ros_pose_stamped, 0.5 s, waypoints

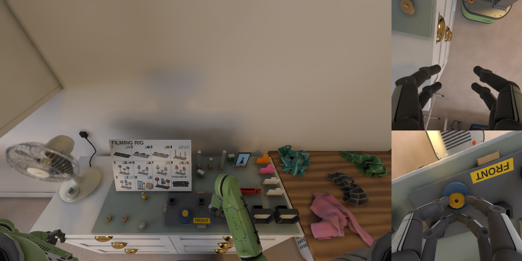R 366 -115 52, 0 1 -100, 32 95 0, 21, tips 18 -18 146, 18 19 146, -18 4 145, -18 -4 145. L 196 550 103, 0 0 -100, -99 -16 0, 59, tips 18 38 146, 18 -37 147, -18 -37 147, -18 37 147. Base. Camera 115 2 837, 72 0 -70, 0 -100 0
right_pose: {position: {x: 0.3663, y: -0.1145, z: 0.0518}, orientation: {x: -0.161, y: -0.987, z: -0.003, w: 0.001}}
right_gripper: {position: 0.0209}
right_thumb: {thumb_x: 0.0176, thumb_y: -0.0181, thumb_z: 0.1457}
right_index: {index_x: 0.0184, index_y: 0.0188, index_z: 0.1462}
right_middle: {middle_x: -0.0184, middle_y: 0.0044, middle_z: 0.1447}
right_ring: {ring_x: -0.0184, ring_y: -0.0044, ring_z: 0.1448}
left_pose: {position: {x: 0.1959, y: 0.5498, z: 0.1033}, orientation: {x: 0.763, y: -0.647, z: 0.001, w: 0.002}}
left_gripper: {position: 0.0586}
left_thumb: {thumb_x: 0.0179, thumb_y: 0.0377, thumb_z: 0.1464}
left_index: {index_x: 0.0184, index_y: -0.0368, index_z: 0.1466}
left_middle: {middle_x: -0.0184, middle_y: -0.0374, middle_z: 0.1466}
left_ring: {ring_x: -0.0184, ring_y: 0.0375, ring_z: 0.1468}
base: {forward: 0.0000, left: 0.0000, turn_left: 0.000}

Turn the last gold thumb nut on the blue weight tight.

right_pose: {position: {x: 0.3629, y: -0.1194, z: 0.0530}, orientation: {x: -0.316, y: -0.949, z: -0.001, w: 0.000}}
right_gripper: {position: 0.0061}
right_thumb: {thumb_x: 0.0184, thumb_y: 0.0174, thumb_z: 0.1244}
right_index: {index_x: 0.0184, index_y: -0.0307, index_z: 0.1106}
right_middle: {middle_x: -0.0184, middle_y: -0.0389, middle_z: 0.1059}
right_ring: {ring_x: -0.0184, ring_y: 0.0391, ring_z: 0.1059}
left_pose: {position: {x: 0.1957, y: 0.5497, z: 0.1033}, orientation: {x: 0.763, y: -0.647, z: 0.001, w: 0.002}}
left_gripper: {position: 0.0585}
left_thumb: {thumb_x: 0.0179, thumb_y: 0.0376, thumb_z: 0.1464}
left_index: {index_x: 0.0184, index_y: -0.0372, index_z: 0.1467}
left_middle: {middle_x: -0.0184, middle_y: -0.0375, middle_z: 0.1466}
left_ring: {ring_x: -0.0184, ring_y: 0.0377, ring_z: 0.1466}
base: {forward: 0.0001, left: 0.0000, turn_left: 0.000}
